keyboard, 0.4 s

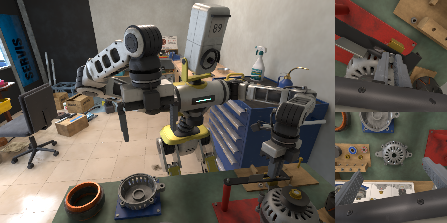R -50 235 392, 0 100 0, 94 0 34, 110. L 329 438 449, 0 100 0, 91 0 41, 11. Base. Camera 594, -1 42 91, 100 3 0

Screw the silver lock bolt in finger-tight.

L> w1 q18 z15
